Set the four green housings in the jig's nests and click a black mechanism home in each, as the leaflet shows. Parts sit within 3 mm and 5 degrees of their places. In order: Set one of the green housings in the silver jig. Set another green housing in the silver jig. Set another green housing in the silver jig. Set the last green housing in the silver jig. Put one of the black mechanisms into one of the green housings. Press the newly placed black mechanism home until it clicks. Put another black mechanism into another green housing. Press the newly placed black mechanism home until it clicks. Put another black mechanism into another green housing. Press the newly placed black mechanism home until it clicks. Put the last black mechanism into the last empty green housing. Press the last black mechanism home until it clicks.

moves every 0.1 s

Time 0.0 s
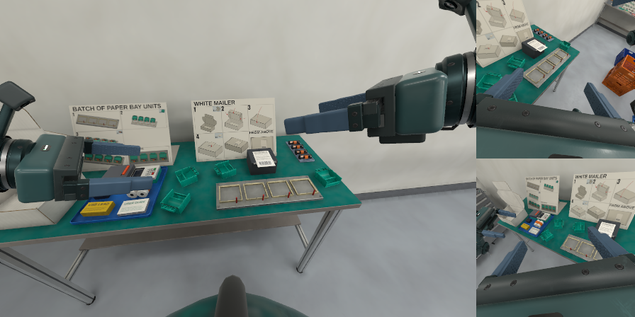C537 R532528310434542562570504571110e623555281 L462548307576541551557497418110e387588254

hold
R500497500 L500497500
R500490500e500490500 L500490500e500490501
R500482500e500482500 L500482500e500482500
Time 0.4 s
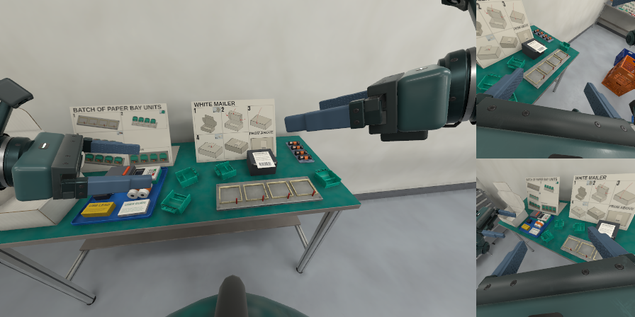C536 R528524313433542562569505572110e619553284 L458544310575541551557497418110e383586256

R500477500e500478501 L500477500e500477500
R500477500e499478501 L500477500e499477500
R500481500e501480499 L500481500e501481499
R500488500e502486497 L500488500e502488497
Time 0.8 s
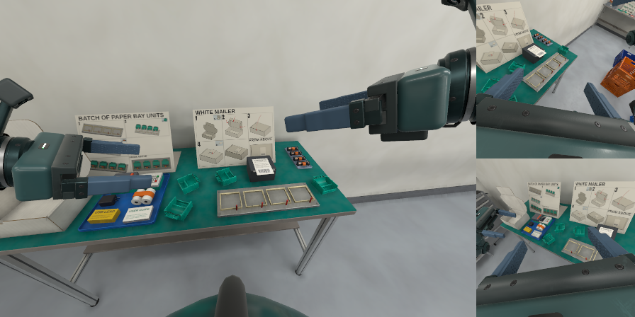C536 R528525310435542563571504571110e618553280 L457546309576541550556497417110e382585257

hold
hold
R500500500
L500499500
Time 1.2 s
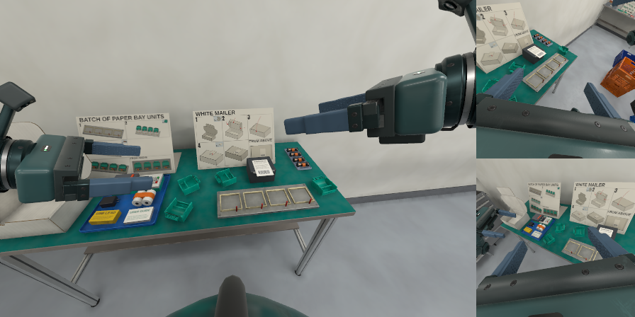C536 R527526311433542562569504572110e618553282 L457546308575541551557497418110e382586254

hold
B501499499
B507494497
B515487494
B523479491
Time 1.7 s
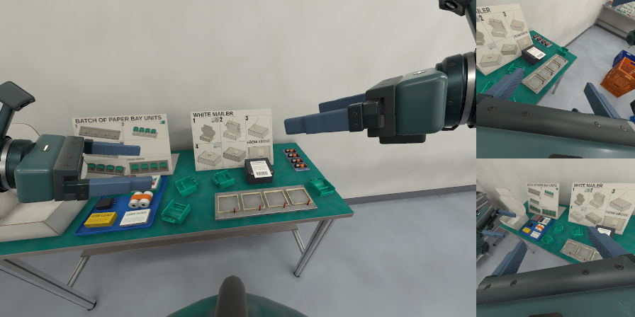C537 R524525308433542561569504572110e617553281 L454546304575541552558497419110e381586252

B529473488
B534469485
B536468484
B534469485
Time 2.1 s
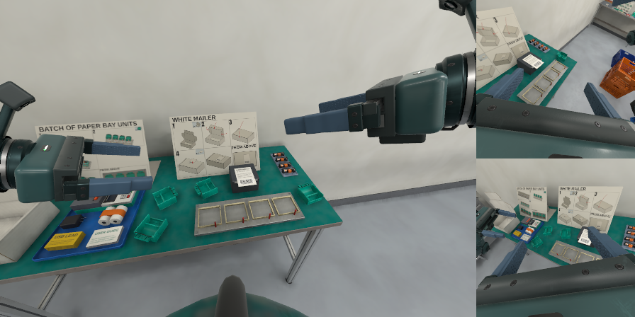C537 R523523309434542562570504572110e616550281 L453543306575541551557497418110e380583255

B531472487
B526477489
B519484492
B510491496
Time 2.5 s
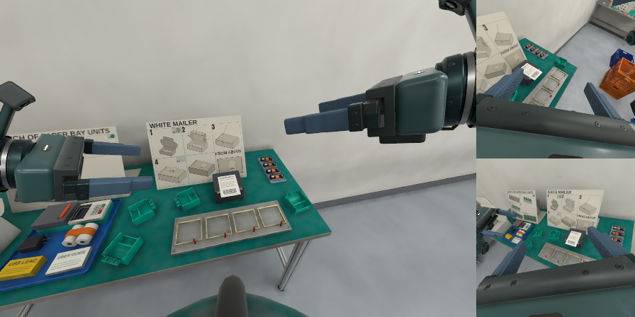C536 R530527314433542562569505572110e620554285 L459547312575541551557497418110e384587257

hold
hold
hold
hold
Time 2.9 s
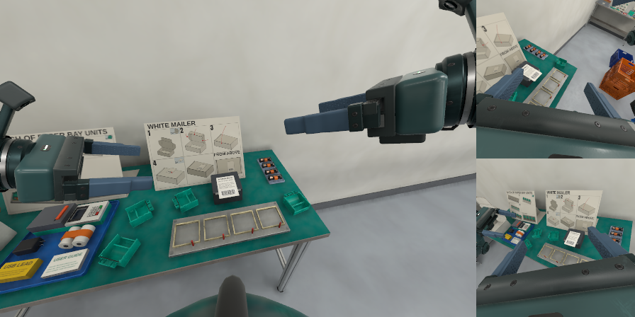C537 R529523309433542561569504572110e620551280 L459544305575541552558497418110e384584251

hold
hold
hold
L500500501
L499501504499500500500
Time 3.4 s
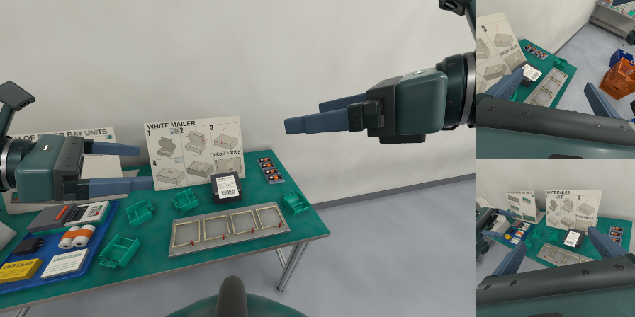C537 R529523309433542561569504572110e620551280 L459544305575541552558497418110e384584251

L498504510498500500500e502501504
L497508517497499501500e505502508
L496512524495499502500e507502512
L496518531493499502500e508502515
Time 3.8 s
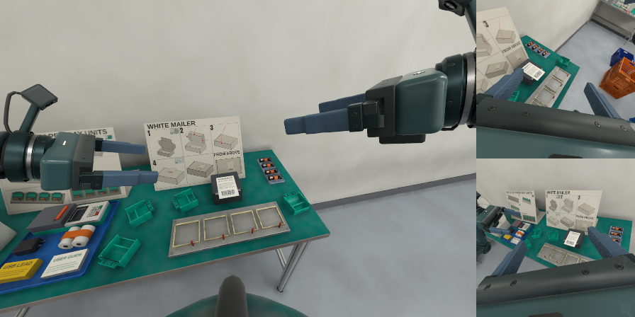C537 R529523309433542561569504572110e620551280 L457547313574545550558494419110e386584255

L497525536492499504500e509502517
L499532539490500506500e511500520
L501539540489500508500e512499522
L503548539488501511500e513498523
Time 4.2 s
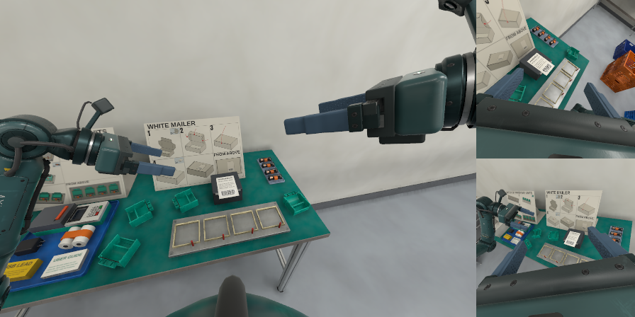C537 R529523309433542562569504572110e620551280 L457561330570558542559487420110e391585263

L504554536488502514500e515496524
L504557532488502517500
L503560527487503519500
L499560522488504521500
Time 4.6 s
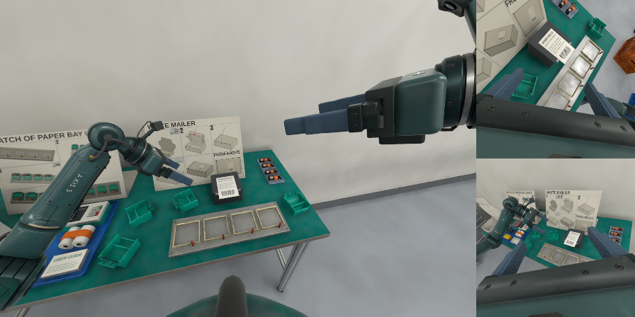C537 R529524309433542561569504572110e620551280 L459583343557577529559486421110e398583274

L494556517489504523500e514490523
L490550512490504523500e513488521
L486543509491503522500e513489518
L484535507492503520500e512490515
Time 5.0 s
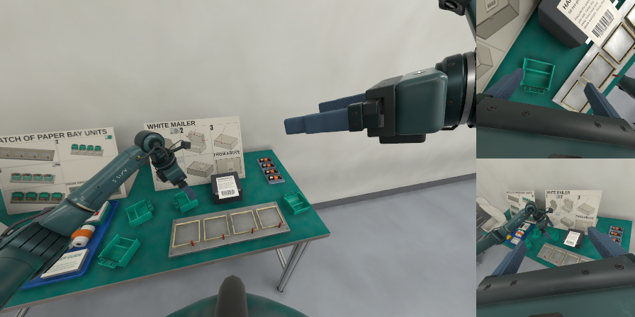C537 R529523309433542561569504572110e620551280 L455609350525596509558493419110e404578283

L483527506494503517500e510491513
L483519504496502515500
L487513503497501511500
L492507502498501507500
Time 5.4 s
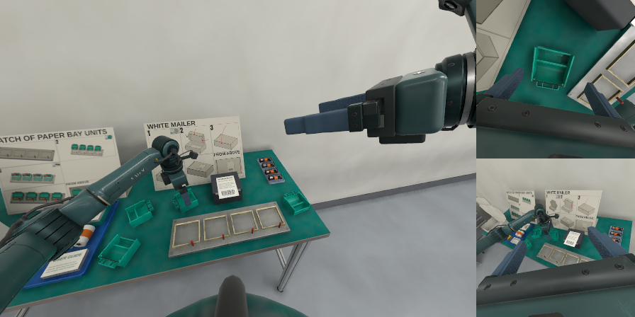C537 R529523309433542561569504572110e620551280 L448618352503600501556499417110e408575288

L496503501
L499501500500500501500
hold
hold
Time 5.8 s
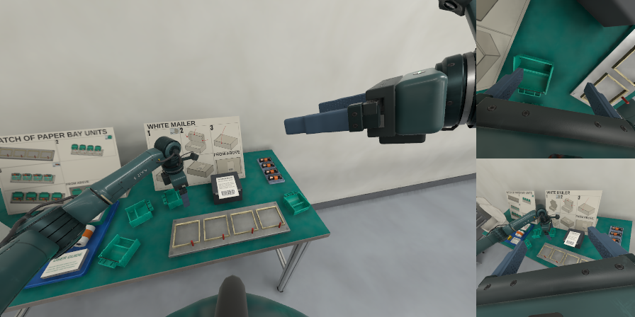C537 R529523309433542561569504572110e620551280 L447619353500600500556500417110e409575289

L496500503500501500500
L490500506
L485500509500502500500
L482500511500502500500
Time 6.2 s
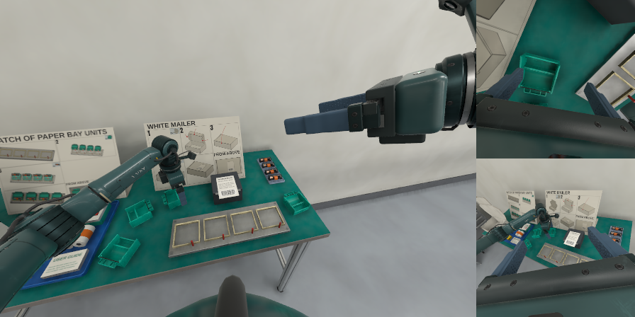C537 R529523309433542561569504572110e620551280 L443619355500600500554500416110e408573289

L484499510500502500500
L488500507
L493500504500501500500
hold
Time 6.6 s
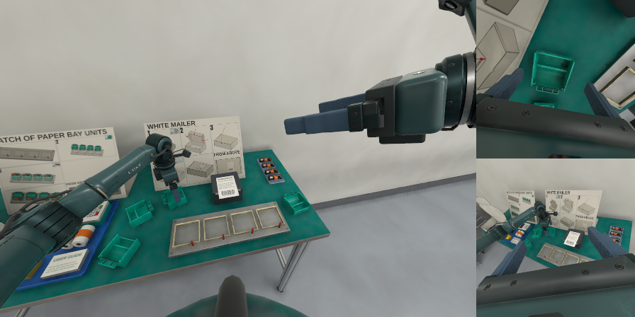C537 R529523309433542561569504572110e620551280 L438619358500600500552500415110e408572290

hold
hold
L498506501500500500482
L496513501
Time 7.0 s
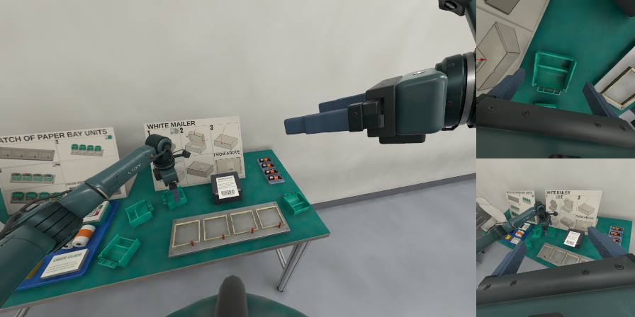C537 R529523309433542561569504572110e620551280 L437621359500600500552500415100e408572290

L495520501
L496523501
L498521500
L500514500
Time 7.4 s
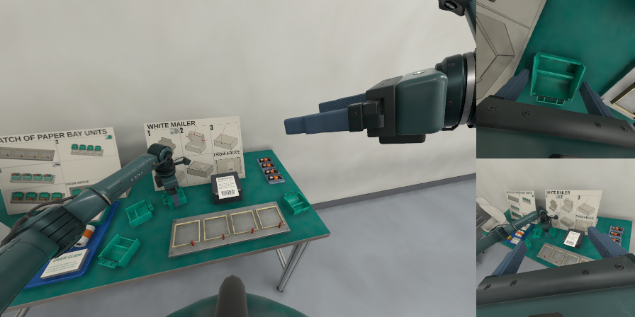C537 R529523309433542561569504572110e620551280 L436630359500600500552500415092e409574289

L500507500
hold
hold
L500500500501499500468
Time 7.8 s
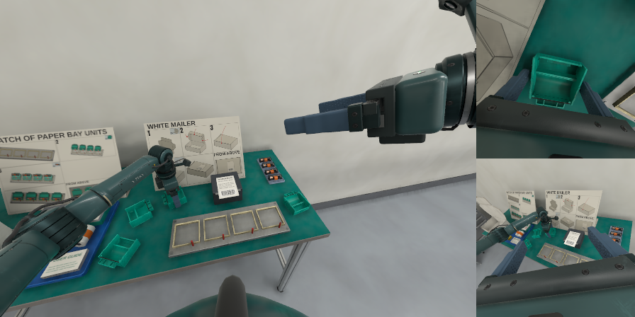C537 R529523309433542561569504572110e620551280 L436631359500600500552500415092e409575289

hold
L500500500500500500500
hold
hold
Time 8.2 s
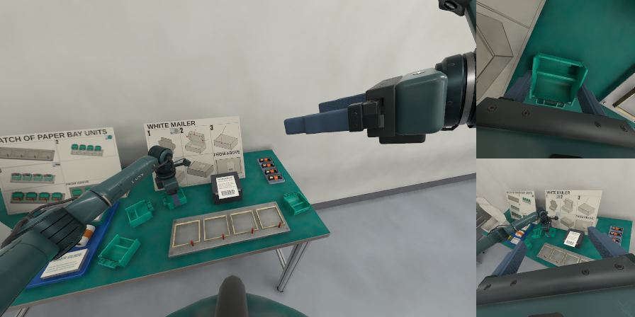C537 R529523309433542561569504572110e620551280 L436631359500600500553500415075e409575288

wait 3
L500496500
L500490500
L500483500
L500477500
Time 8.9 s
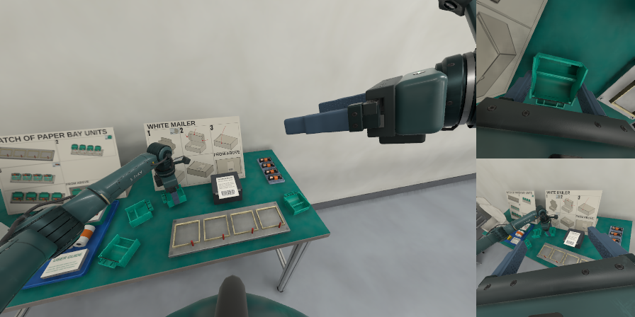C537 R529523309433542561569504572110e620551280 L436627359500600500553500415075e408574289

L500474500
L499475500
L500481500
L500488500500503500500
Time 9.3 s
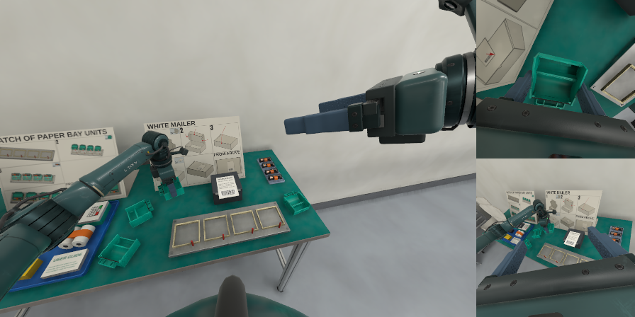C537 R529523309433542561569504572110e620551280 L436616359500600500553500415075e406570290

L500495500500519500500
L500498500499536500500
L500500500499544500500
L500500501500545499500
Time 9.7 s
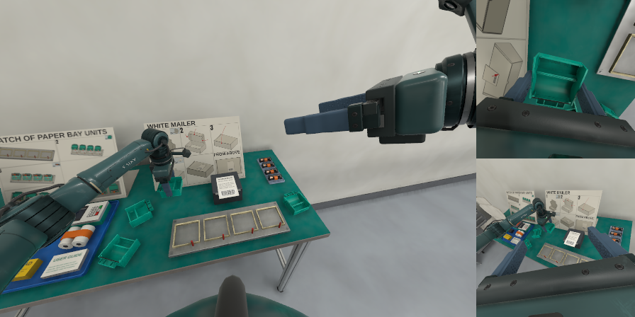C537 R529523309433542561569504572110e620551280 L436615359500600500509500400075e405567290

L500500500500545499500
L500500500500545500500e499498500
L500500500500545500500
L501500499499542500500
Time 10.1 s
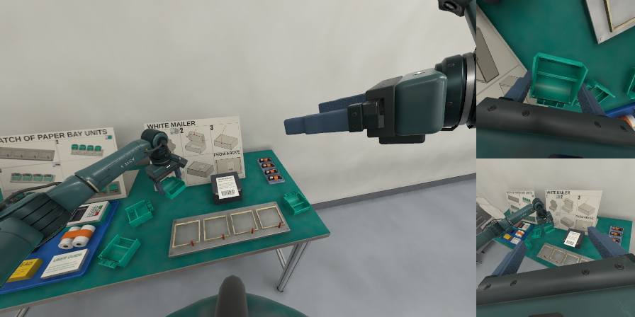C537 R529523309433542561569504572110e620551280 L436615359500600501451501413075e404566290

L503500493499528500500
L507499485500514500500
L513499473500511500500
L519499463500514500500
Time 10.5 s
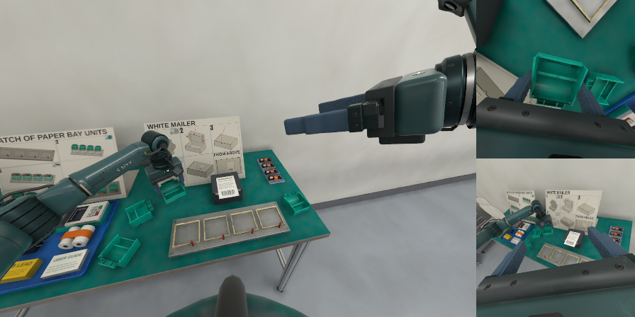C537 R529523309433542561569504572110e620551280 L438615354500600501422500437075e401566287

L522499457500516500500
L523499454499517500500
L524499454499517500500
L523500455499516500500
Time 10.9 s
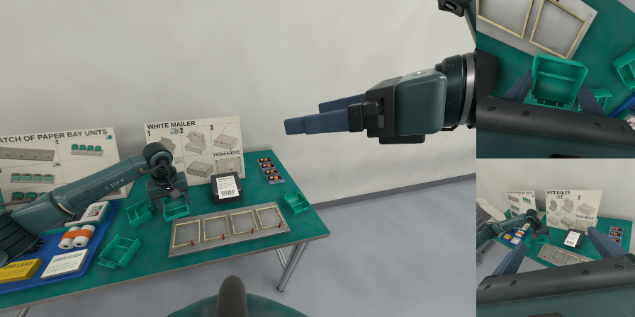C537 R529523309433542561569504572110e620551280 L448615335500600501409500459075e394568281

L519504463499514499500
L513509473499511499500e498509493
L508511485499507500500
L504509494500503500500
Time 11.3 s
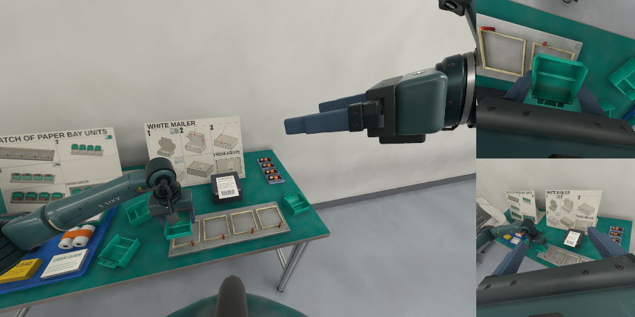C537 R529523309433542561569504572110e620551280 L455618320500600500402500478075e393571278

L501505499
L500502500
hold
hold
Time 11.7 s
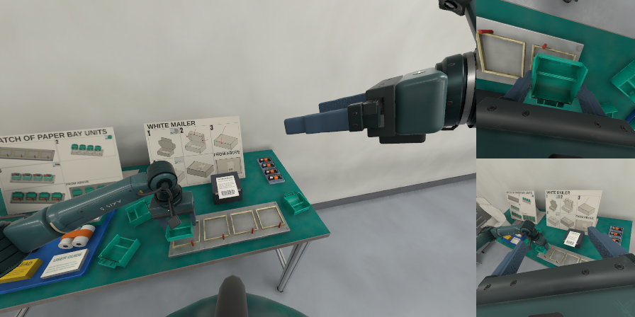C537 R529523309433542561569504572110e620551280 L456619320500600501402500479075e393572278

L503502501
L507505502500501500500
L507511502
L505515501
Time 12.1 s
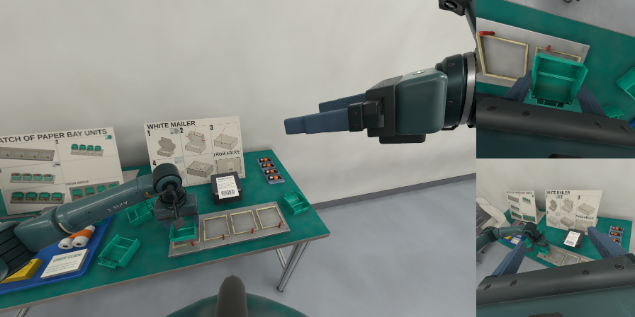C537 R529523309433542561569504572110e620551280 L458622320500600500402500479075e395573279

L503516500
L501515500
L500511501
L500507500500500500510
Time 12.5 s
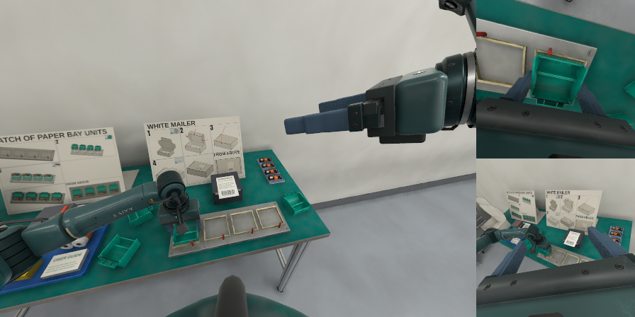C537 R529523309433542561569504572110e620551280 L459628321500600500402500479075e396575278

L500504500500500500508
hold
L500500500
hold
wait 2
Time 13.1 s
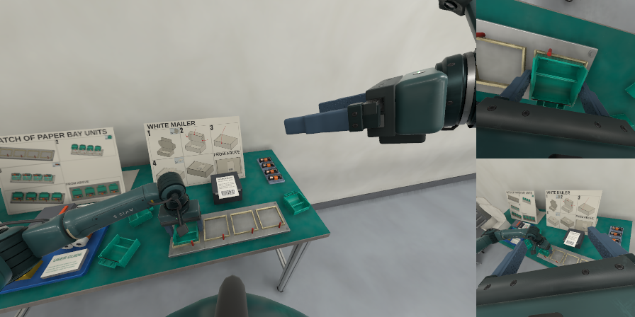C537 R529523309433542561569504572110e620551280 L459629320500600500402500479083e396576278

L500492500
L499484500
L494476499500502500500
L487472496500504500509
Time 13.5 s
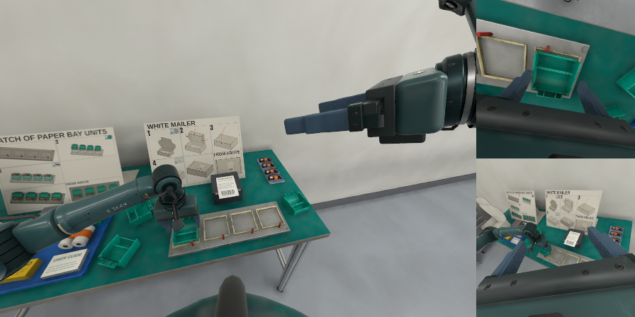C537 R529523309433542561569504572110e620551280 L457621320500600501402500481083e394573279

L475480492499506500500
L464491488499509500500
L456498486500511500500
L452502484500512500500
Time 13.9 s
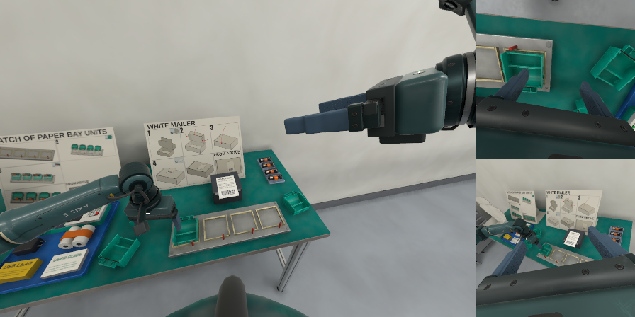C537 R529523309433542561569504572110e620551280 L443617316500600501400500493092e383566269

L450504483499513500500
L450504484499513500500
L453504485499512500500
L456504486500511501500
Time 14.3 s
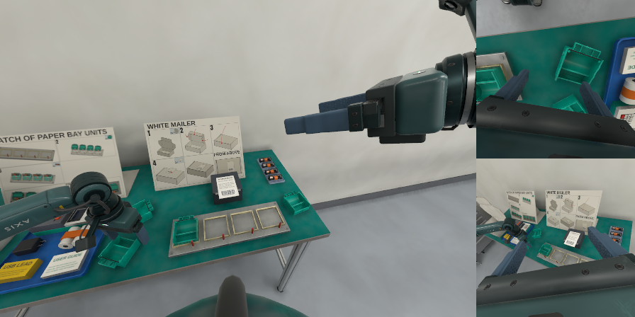C537 R529523309433542561569504572110e620551280 L419619308500600500401500515092e372557251

L467503489500508501500
L479502493499505500500
L490501497
hold
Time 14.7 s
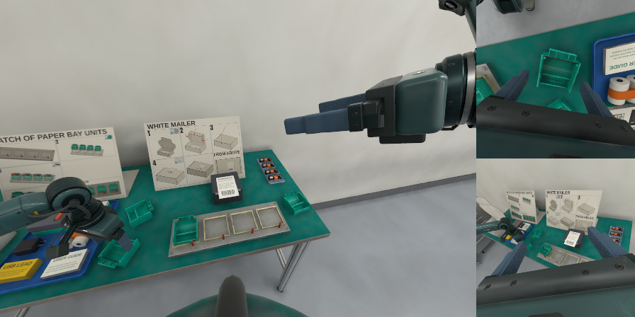C537 R529523309433542561569504572110e620551280 L411619305500600499402500521092e369552244

hold
hold
L499506500
L498513500501500500500
L498519500
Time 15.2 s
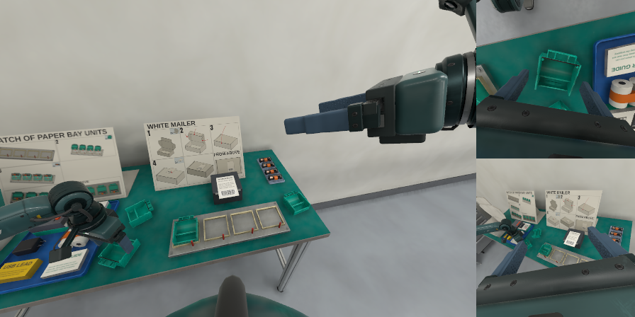C537 R529523309433542561569504572110e620551280 L410622305500600500402500521092e369553244

L499522500
L500519500
L499513500500501501500
L500507500
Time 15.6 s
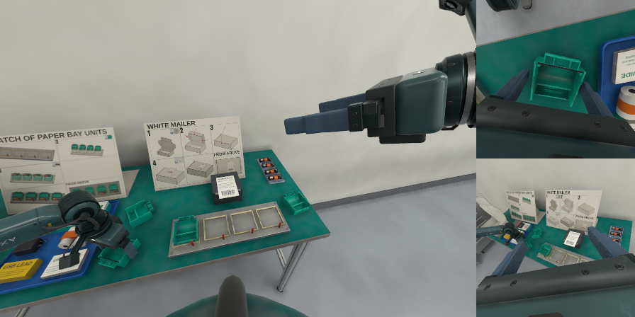C537 R529523309433542561569504572110e620551280 L410631305500600500402500522092e370555245

L500502500
hold
L500499500500499500468
L500500500
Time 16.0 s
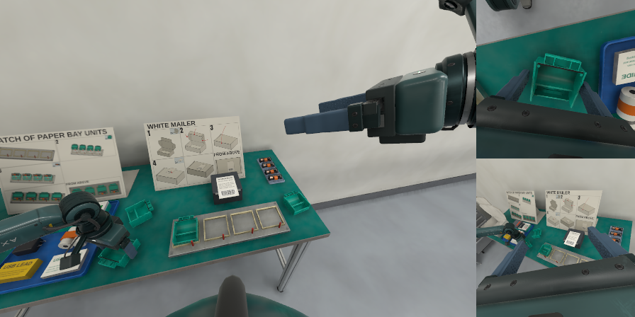C537 R529523309433542561569504572110e620551280 L410631305499600500402499521085e370555245

hold
hold
hold
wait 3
L500496500
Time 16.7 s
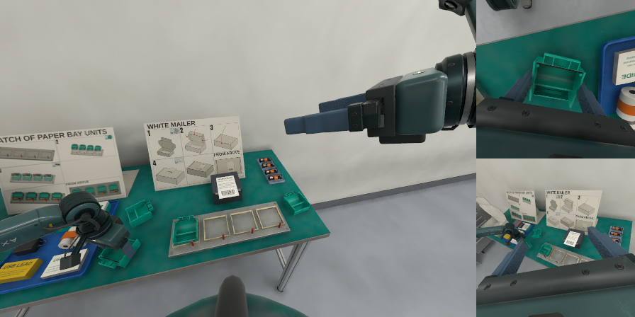C537 R529523309433542561569504572110e620551280 L410631305499600500402499521075e370555245

L500491500
L500483500
L500477500
L500474500
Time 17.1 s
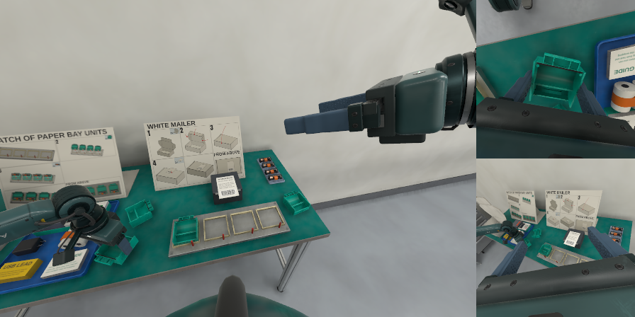C537 R529523309433542561569504572110e620551280 L410624305499600500402499521075e370553244

L500475500
L500481500
L500488500500497500500
L500495500500479500500
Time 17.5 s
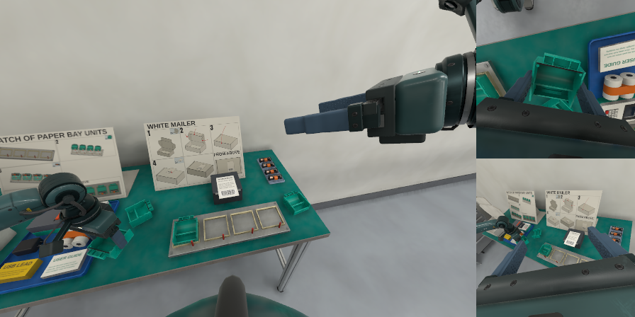C537 R529523309433542561569504572110e620551280 L410615305499600500402499519075e369551243

L500498500501459500500
L501500500501450500500
L501500500501449500500
L500500500501449500500
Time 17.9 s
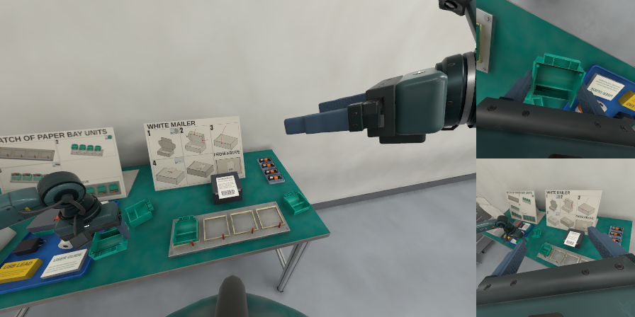C537 R529523309433542561569504572110e620551280 L410615305499600500412500452075e369551243

L500500500501449500500
L500500500500449500500
L500500500500449500500
L500500500501449500500
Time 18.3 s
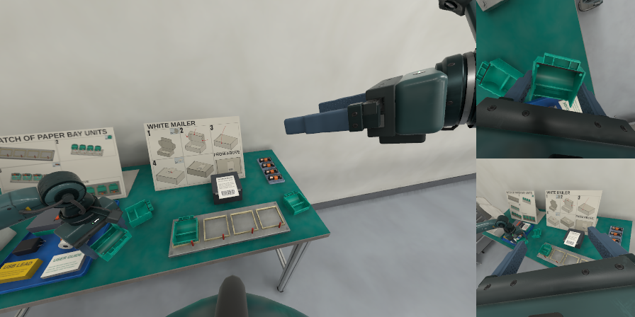C537 R529523309433542561569504572110e620551280 L410615305499600500472500404075e369552243

L500500500501449500500
L500500500501449500500
L501500500501452500500
L507500502501468500500
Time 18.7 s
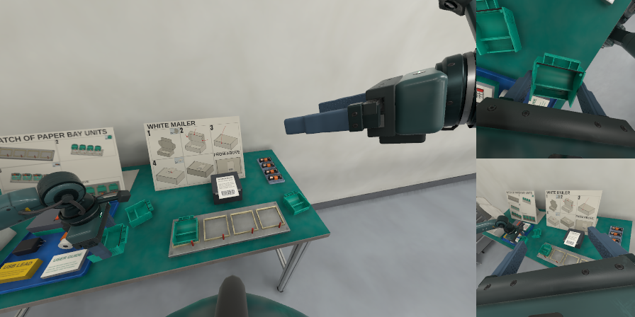C537 R529523309433542561569504572110e620551280 L410615305500600501546501411075e369552242

L515500505500485500500e503506512
L528500508500489500500
L540499511500486500500
L547499513500484500500
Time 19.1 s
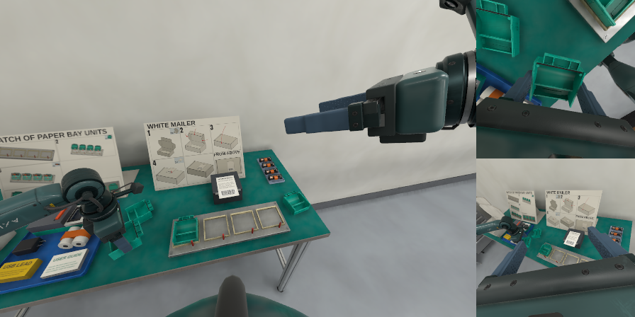C537 R529523309433542561569504572110e620551280 L422615308500600500565500424075e373558252

L549499514501483500500
L550500513501482500500
L551500513500482500500
L551500513500482500500
